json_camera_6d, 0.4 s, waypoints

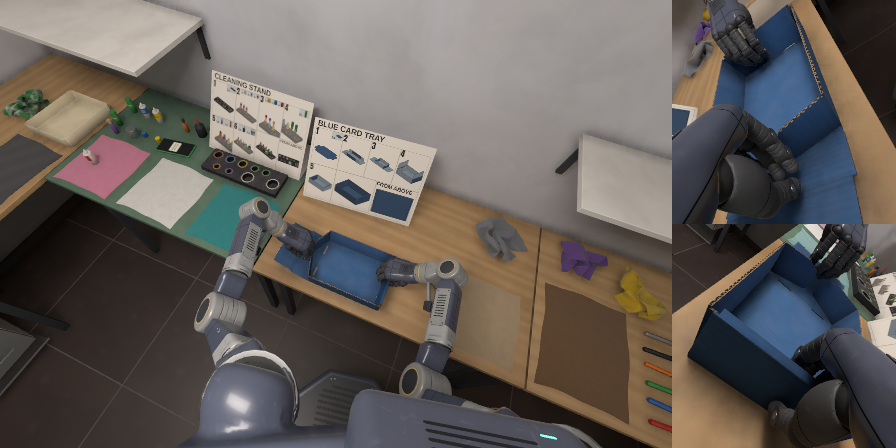R 170 194 1031, -19 44 88, -92 -40 0, 11, tips 16 38 122, 20 64 124, 4 64 124, -13 63 121, -28 63 109. L -116 103 1041, 3 52 85, -97 -17 15, 3, tips 15 -38 124, 21 -56 125, 4 -56 125, -12 -56 122, -27 -59 109. Base. Camera 1004, 5 -50 -86
{"right": {"position": [0.170, 0.194, 1.031], "rotation": [-0.349, 0.805, -0.480, -0.917, -0.398, -0.001], "gripper": 0.011, "thumb": [0.016, 0.038, 0.122], "index": [0.020, 0.064, 0.124], "middle": [0.004, 0.064, 0.124], "ring": [-0.013, 0.063, 0.121], "little": [-0.028, 0.063, 0.109]}, "left": {"position": [-0.116, 0.103, 1.041], "rotation": [-0.225, 0.837, -0.499, -0.974, -0.175, 0.145], "gripper": 0.003, "thumb": [0.015, -0.038, 0.124], "index": [0.021, -0.056, 0.125], "middle": [0.004, -0.056, 0.125], "ring": [-0.012, -0.056, 0.122], "little": [-0.027, -0.059, 0.109]}, "base": [0.000, 0.000, 0.000]}

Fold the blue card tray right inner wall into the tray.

{"right": {"position": [0.170, 0.195, 1.033], "rotation": [-0.349, 0.803, -0.483, -0.917, -0.400, -0.001], "gripper": 0.000, "thumb": [0.016, 0.059, 0.113], "index": [0.020, 0.047, 0.118], "middle": [0.004, 0.056, 0.121], "ring": [-0.012, 0.061, 0.120], "little": [-0.028, 0.064, 0.109]}, "left": {"position": [-0.092, 0.104, 1.043], "rotation": [-0.308, 0.815, -0.492, -0.951, -0.252, 0.178], "gripper": 0.003, "thumb": [0.015, -0.038, 0.125], "index": [0.021, -0.056, 0.126], "middle": [0.004, -0.055, 0.126], "ring": [-0.012, -0.057, 0.122], "little": [-0.027, -0.059, 0.109]}, "base": [0.000, 0.000, 0.000]}
